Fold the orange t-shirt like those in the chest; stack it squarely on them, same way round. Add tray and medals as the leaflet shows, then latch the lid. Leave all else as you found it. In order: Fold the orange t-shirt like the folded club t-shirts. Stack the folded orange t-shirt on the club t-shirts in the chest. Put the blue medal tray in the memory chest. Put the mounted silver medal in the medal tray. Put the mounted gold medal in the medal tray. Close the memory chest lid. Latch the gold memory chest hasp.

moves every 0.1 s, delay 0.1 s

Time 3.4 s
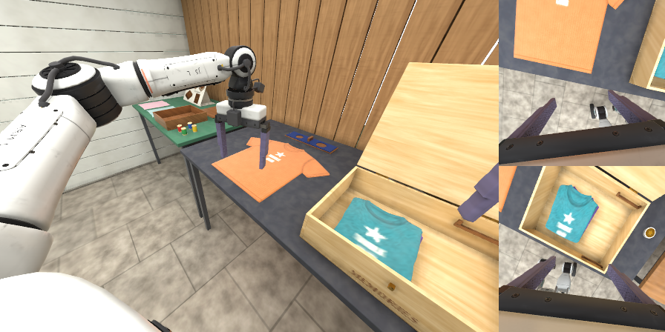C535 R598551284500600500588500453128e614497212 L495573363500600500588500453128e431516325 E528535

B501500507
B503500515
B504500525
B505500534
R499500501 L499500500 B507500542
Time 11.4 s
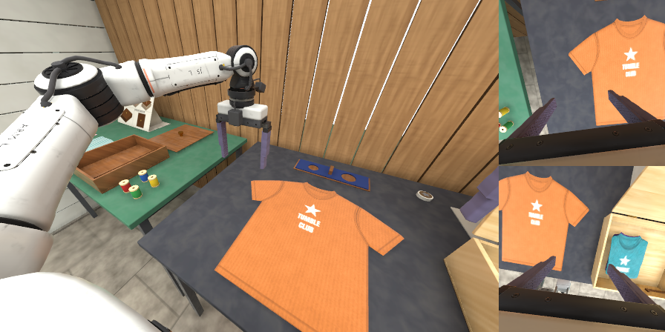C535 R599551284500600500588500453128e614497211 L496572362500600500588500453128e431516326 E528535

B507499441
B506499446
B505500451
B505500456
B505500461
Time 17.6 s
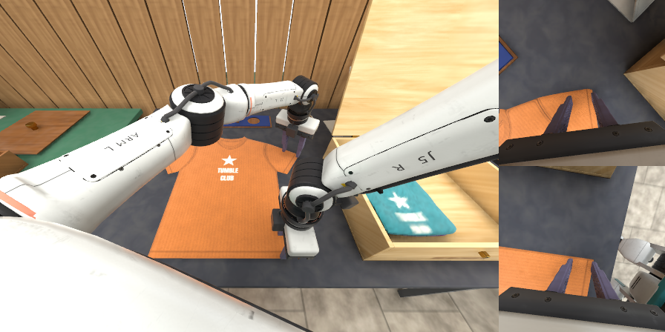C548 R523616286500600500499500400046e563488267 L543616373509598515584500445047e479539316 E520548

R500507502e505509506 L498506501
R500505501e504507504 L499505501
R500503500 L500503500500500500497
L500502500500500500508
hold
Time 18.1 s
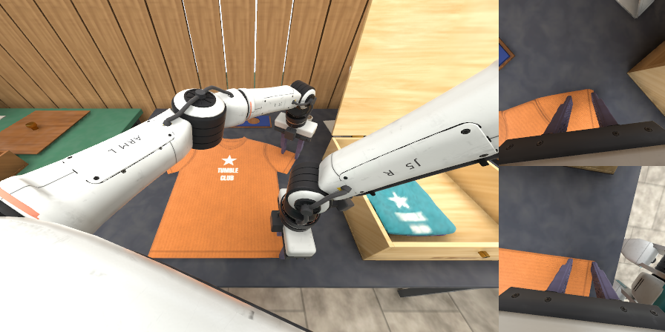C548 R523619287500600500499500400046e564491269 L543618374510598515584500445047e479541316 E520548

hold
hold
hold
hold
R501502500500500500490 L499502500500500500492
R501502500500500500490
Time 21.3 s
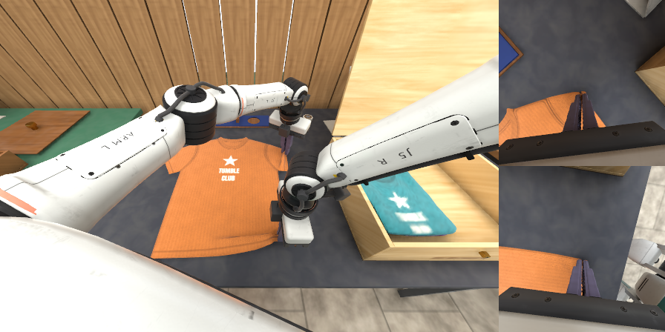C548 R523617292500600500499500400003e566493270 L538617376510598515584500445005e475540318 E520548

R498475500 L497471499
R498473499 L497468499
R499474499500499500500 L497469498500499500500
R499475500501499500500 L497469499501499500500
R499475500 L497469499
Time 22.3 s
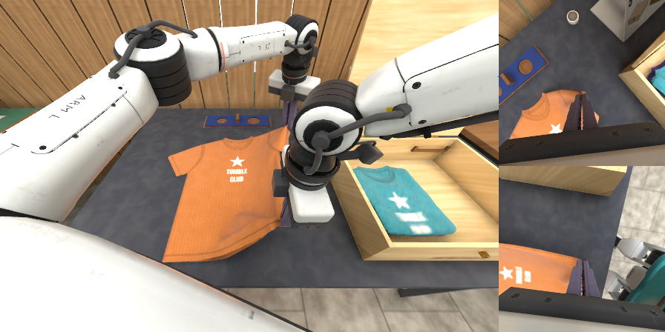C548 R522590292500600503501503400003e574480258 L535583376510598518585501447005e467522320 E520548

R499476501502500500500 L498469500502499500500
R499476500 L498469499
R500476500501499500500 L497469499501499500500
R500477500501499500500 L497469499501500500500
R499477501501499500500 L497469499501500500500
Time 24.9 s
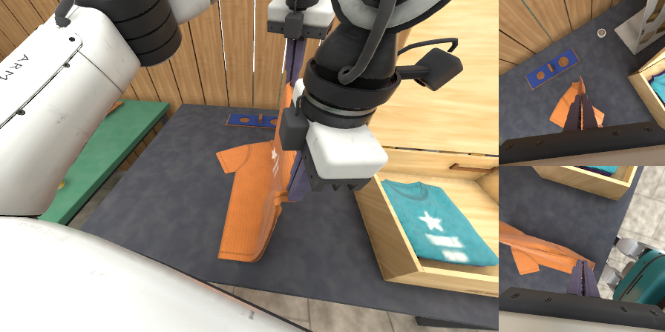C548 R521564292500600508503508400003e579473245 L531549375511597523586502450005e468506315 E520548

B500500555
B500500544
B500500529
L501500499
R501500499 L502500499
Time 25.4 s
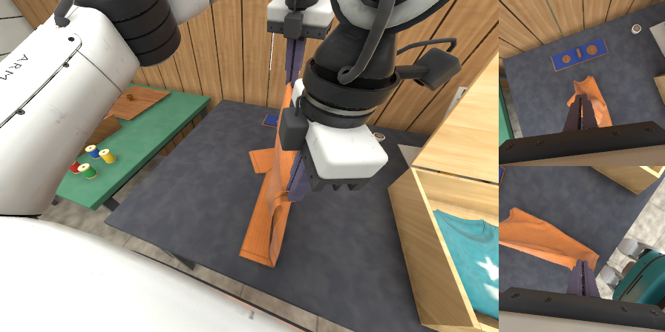C548 R521564292500600508503508400003e579473245 L531549375511597523586502450005e468506315 E520548

hold
R501500500
hold
hold
hold
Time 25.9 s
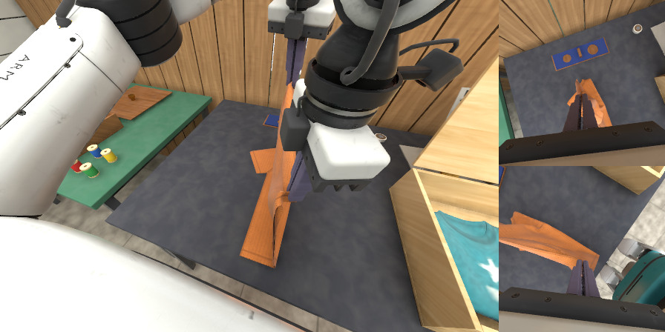C548 R521564292500600508503508400003e579473245 L532549375511597523586502450005e468506315 E520548

E499500
E486496
E461488
E435480
E425477
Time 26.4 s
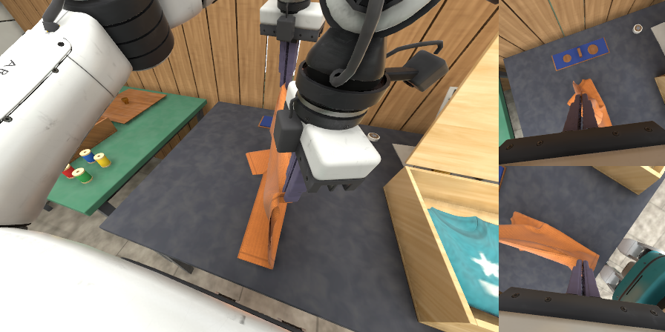C547 R518565293499600508509508401003e579473249 L523550377509597524589502455005e464506312 E517547

E438482
hold
hold
hold
hold
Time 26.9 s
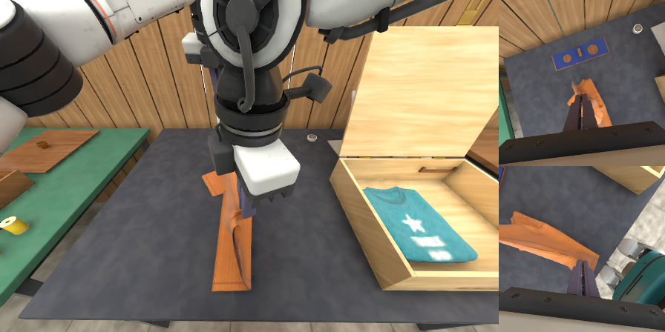C542 R500566294497600508537508407003e570475270 L481551376502597525598502482005e442508297 E500542

hold
hold
hold
hold
hold
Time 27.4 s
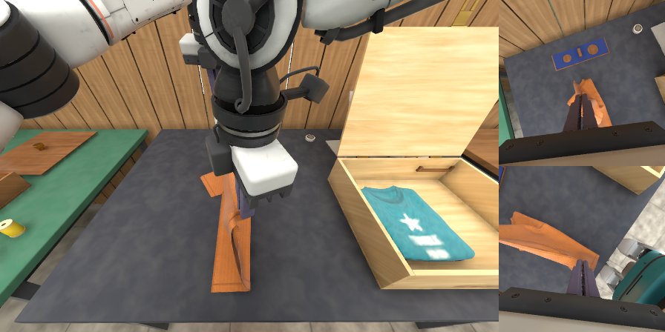C542 R499566294497600508537508408003e570475270 L480551376502597525598502482005e442508297 E500542

hold
hold
hold
hold
hold
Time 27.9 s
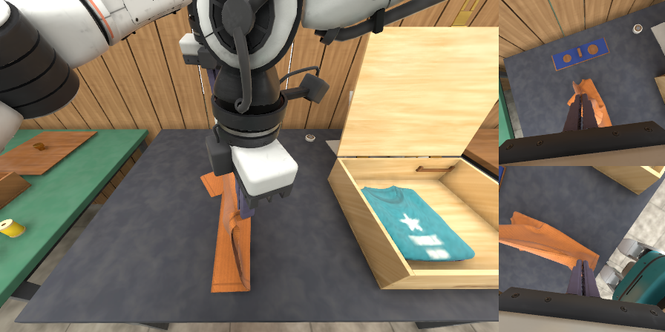C542 R499566294497600508537508408003e570475270 L480551376502597525598502482005e442508297 E500542

hold
hold
hold
hold
hold
R502493502501499502500 L499493502502499500500
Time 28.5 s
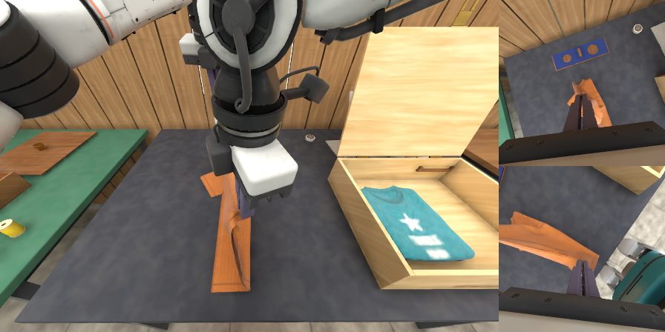C542 R499566294497600508537508408003e570475270 L480551376502597525598502482005e442508297 E500542

R504484505501498505500 L498484504504498500500
R507476508501496507500 L497475506506497499500
R508470511502495509500 L497470508507496499500
R510468513502495510500 L494468509508496499500
R511468513502496510500e534508491 L494468507509496500500
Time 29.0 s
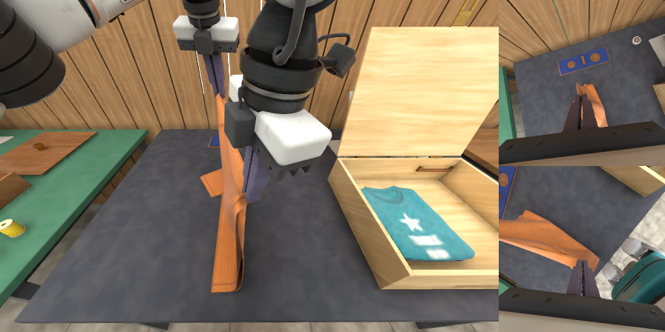C542 R502556298486599510541515410003e582476268 L479541379502594533599503487005e442503295 E500542

R511469514502496510500e531509491 L494469506509495500500
R512469515503495510500e529511493 L493469506509495499500
R513470516507494507500 L492469505509494497500
R514471516510493503500 L491470504509493495500
R514470517512492502500 L489470504509493494500
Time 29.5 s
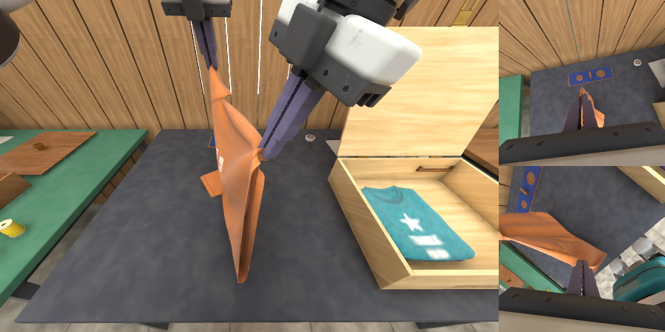C542 R509539306467593514545529416003e598481264 L475524382500587549600502497005e439496291 E500542

R515470518512493502500 L489471503509493494500
R516472519512493502500 L489472503509492494500
R517473519512492502500e513505492 L488473502509492495500
R516475520512492502500 L489475502509493495500
R516477521512493501500 L490477501509493494500
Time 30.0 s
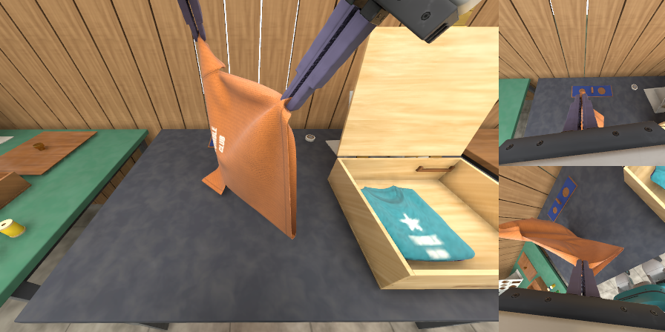C542 R517523316460587529555548432003e607485260 L469508384501577563599490511005e430491287 E500542

R515480521512494498500 L491479501507493494500
R513482521512495496500 L493482501505493494500
R513483521512496494500 L494483500505494493500
R513484521512496493500 L494483500504495493500
R512484521512496492500 L494484500504495494500
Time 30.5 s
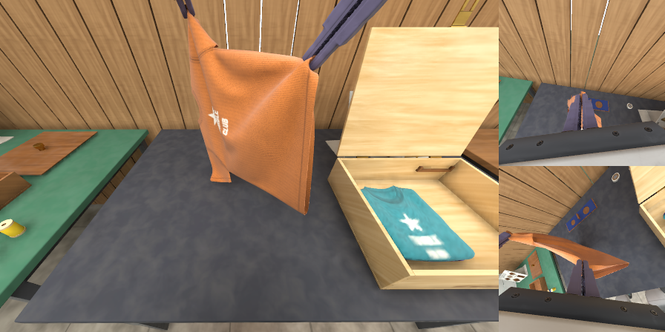C542 R525512327460581543564558451003e609487259 L465497384501569573595477521004e424488283 E500542

R513484521512497492500 L495485500504494494500
R512485521512497492500e497496497 L495486499504494494500
R512487522512496492500e498497498 L495486499504495493500
R511488523512496492500e499499500 L496488500503495493500
R511490523512496493500e500501501 L496490500503494494500
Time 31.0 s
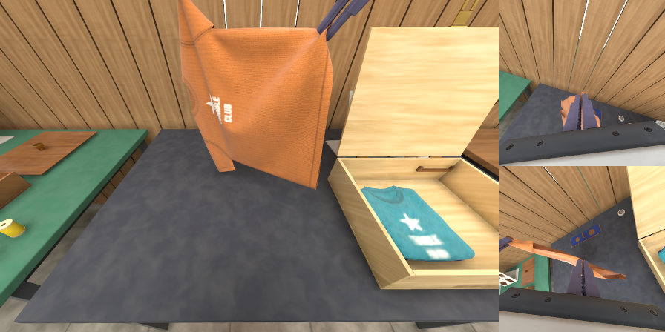C542 R532504339468575558576556469003e608485259 L462489384501563578588463529004e422486281 E500542

R510493523512496493500 L498492500504494494500
R510494523512496492500 L498494499504495494500
R508496524510497491500 L498497500503495493500
R508499526508497490500 L499499500502495493500
R508500526507497488500 L500500501501495493500
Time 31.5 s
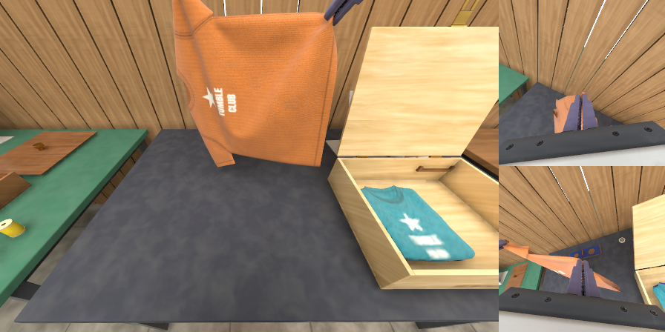C542 R538500352474566571586549486003e608486260 L461485384500558582580451535004e420486280 E500542

R507500526506498487500 L500500500500495493500
R507499527505498486500 L500500500500495493500
R506499528505498486500e484494510 L500500500500495493500
R506500529505498487500e484495510 L501500501500495493500
R506500529506498487500 L501500501500495493500
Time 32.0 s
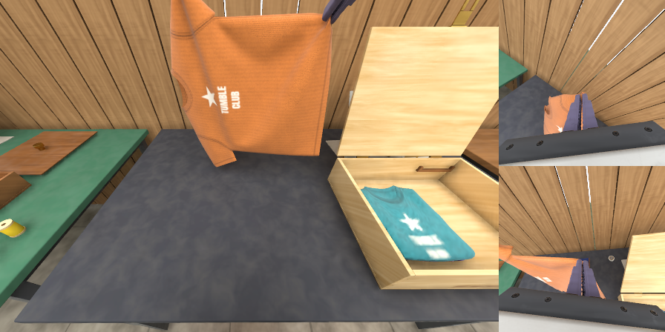C542 R542500367487563576596527495003e601485266 L461485384500557582569440542004e420486280 E500542

R506500530506498486500 L501500501500495493500
R505500529505498487500 L501500501500495493500
R503500524504499489500 L501500501500496494500
R502500517503499492500 L501500500500497496500
R501499508
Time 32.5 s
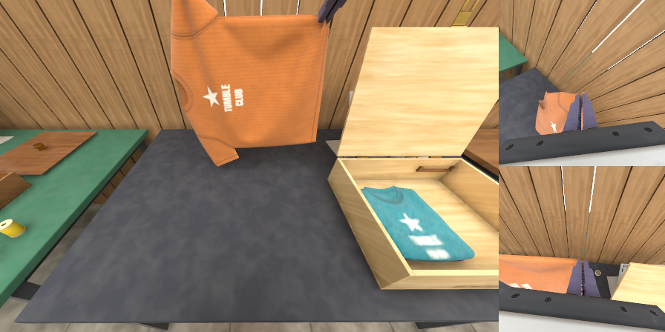C542 R544500382498559581600503499003e592485273 L461485384500557582556432547004e420486280 E500542

L500499500500500499500
hold
R500500500 L500500500
hold
hold
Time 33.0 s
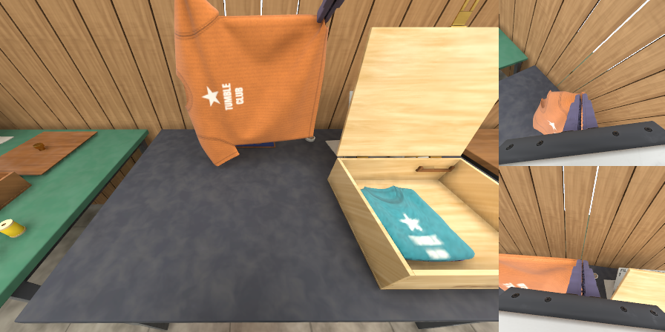C542 R545500384500557582600500500003e590485274 L461485384500557582554431548004e420486280 E500542

hold
hold
hold
hold
hold
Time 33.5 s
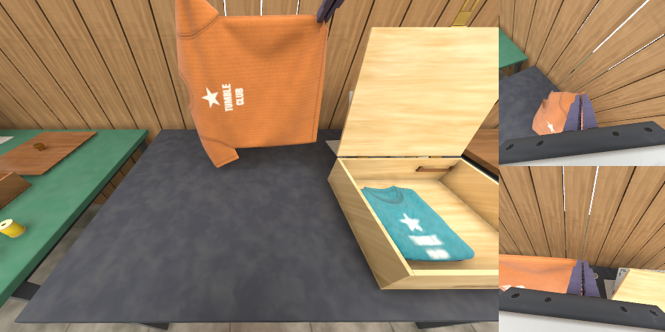C542 R545500384500557582600500500003e590485274 L461485384500557582554431548004e420486280 E500542

hold
hold
hold
hold
hold
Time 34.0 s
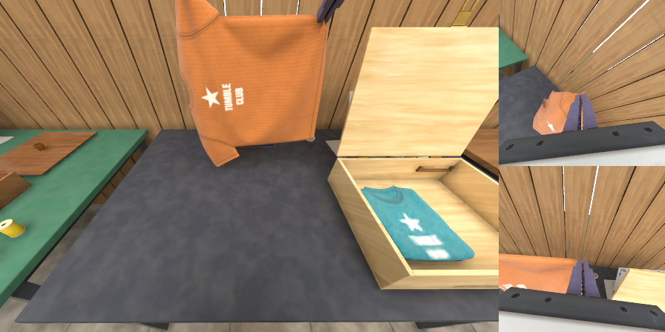C542 R545500384500557582600500500003e590485274 L461485384500557582554431548004e420486280 E500542

hold
hold
hold
hold
hold
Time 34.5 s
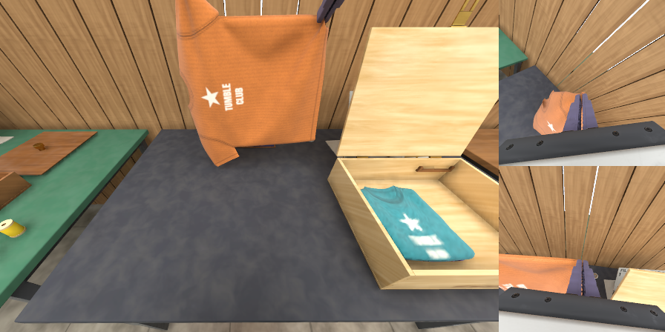C542 R545500384500557582600500500003e590485274 L461485384500557582554431548004e420486280 E500542

hold
hold
hold
hold
hold
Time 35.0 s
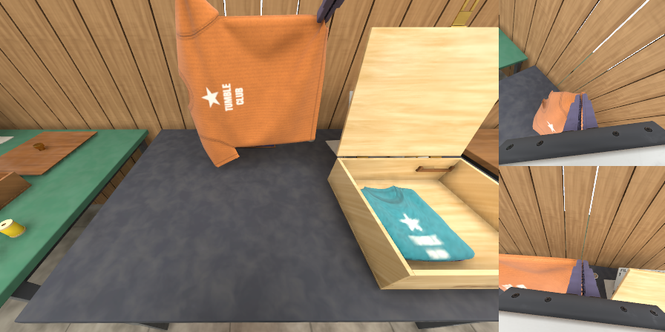C542 R545500384500557582600500500003e590485274 L461485384500557582554431548004e420486280 E500542

hold
hold
R500505496 L500504496499500500500
R500511492499500500500 L500510491
R501518487497500499500 L499515486498500500500
R500523483496500499500 L499519483496500500500
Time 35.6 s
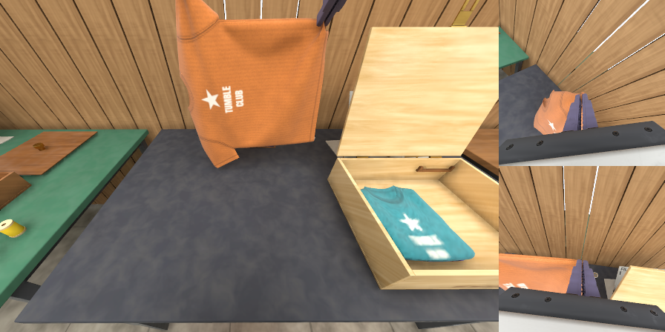C542 R545502383500558582600500500003e592485273 L461487383500558581554432549004e418486280 E500542

R500525481495500500500 L500522481495500500500
R500524480495500500500e510500492 L501522480495500500500e487500493
R500523479494500500500 L500522479494500500500
R500523478494500500500 L500521478494500500500
R500523478494500500500 L500522479494500500500
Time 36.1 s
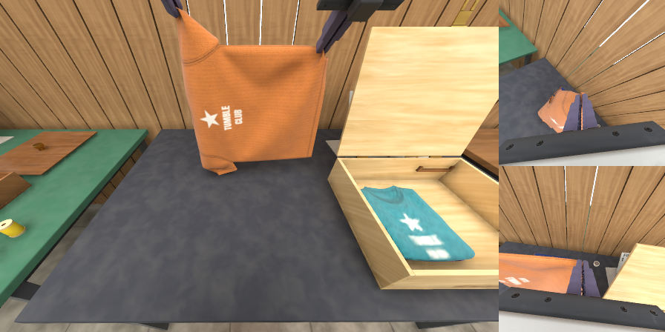C542 R545515372500564577600500500003e598486270 L461498372500564576554436554004e410487276 E500542

R500523478494500500500 L500522478493500500500
R500523478494500500500 L500522478493500500500
R500523477493500499500 L500522477494500500500
R500522477493500500500 L500522477494500500500
R500521478494500500500e507501494 L500522477494500500500
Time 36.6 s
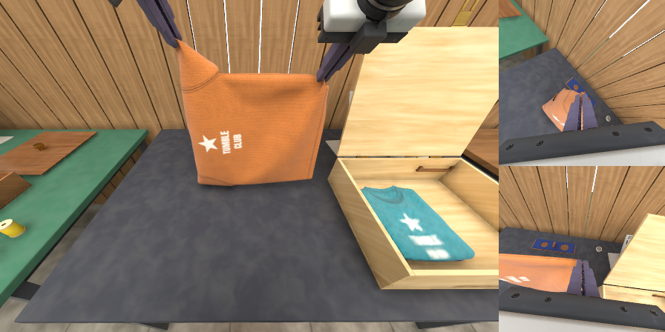C542 R545528360500572569600500500003e603487267 L461511360500572569555442561004e404489274 E500542

R501522478494500500500e506501494 L500522478494500500500
R500523477494500500500 L500522478493500500500
R500523477493500499500 L500522478493500500500
R501522478493500499500 L500522478493500500500
R500523478493500500500 L500523477492500500500
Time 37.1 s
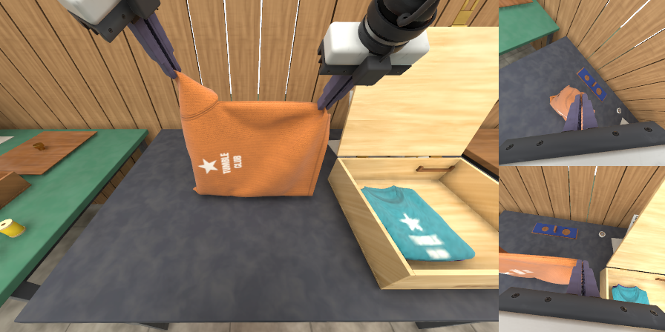C542 R545540348500580561600500500003e607489265 L461523348500580561555449567004e398492272 E500542

R500523477492500500500 L500523477492500500500e494502497
R500523477492500500500 L500522477492500500500
R500523477493500500500 L500522477493500500500
R500523478493500500500 L500523478493500500500
R500522478492500500500e502502499 L500523478492500500500
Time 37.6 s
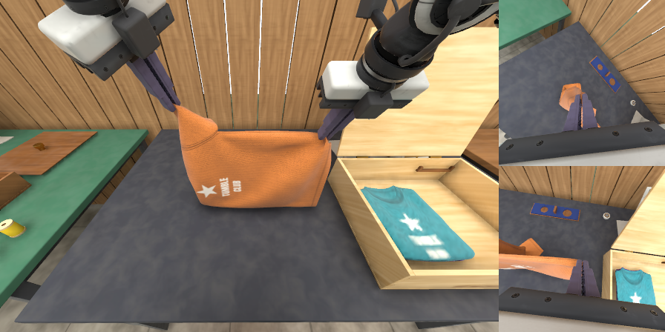C542 R545553335500587550600500500003e610491264 L461535335500587549555459573004e395494271 E500542

R500522477492500500500e502501499 L500522478492500500500
R500522477493500500500 L500522477493500500500
R500523477493500500500 L500522477493500500500
R500522478493500500500 L500523477492500500500
R500522478493499499500 L500523477492500500500
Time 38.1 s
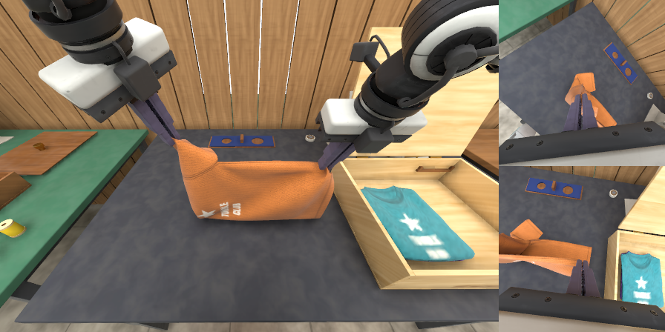C542 R545566323500593537600500500003e612494265 L461548323500593537555469578004e392498271 E500542

R500521478493500499500 L500521478493500500500
R500517482494500500500 L500517483494500500500e497502499
R501513487495500500500 L500513488496500500500
R501507494 L500506493498500500500
R500502498
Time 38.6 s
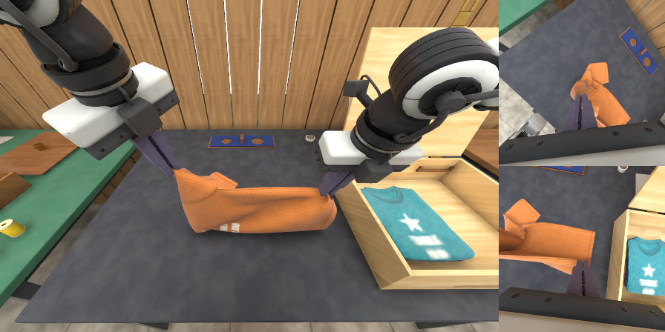C542 R545576312500596527600500500003e613496266 L461558312500596527555478581004e390500271 E500542

L500500500
hold
hold
hold
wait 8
R499494505501499501500 L498497502500498500500
